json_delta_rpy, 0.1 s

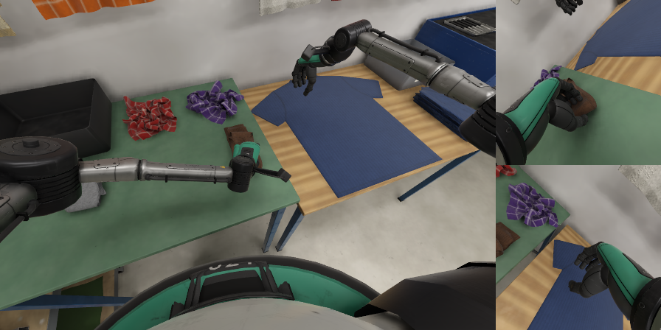R 636 -279 1024, 0 0 -100, 96 28 0, 34, tips 15 22 124, 21 72 125, 4 71 125, -12 72 121, -27 74 109. L 453 -85 882, 24 -6 -97, -93 27 -24, 31, tips 15 -24 125, 21 -70 126, 4 -70 125, -13 -69 122, -28 -72 109. Base. Head -9 54. Camera 80 -11 1424, 56 -9 -82, -15 -99 0

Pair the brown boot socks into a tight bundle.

{"left": {"position": {"x": 1.2, "y": -0.2, "z": -0.1}, "rotation": {"roll": -0.2, "pitch": -0.2, "yaw": 0.0}, "grip": 0.23, "thumb": {"thumb_x": 0.0, "thumb_y": -2.6, "thumb_z": 0.0}, "index": {"index_x": 0.0, "index_y": 2.7, "index_z": 0.1}, "middle": {"middle_x": 0.0, "middle_y": 2.2, "middle_z": 0.1}, "ring": {"ring_x": 0.0, "ring_y": 2.8, "ring_z": 0.0}, "little": {"little_x": -0.1, "little_y": 2.4, "little_z": 0.0}}}
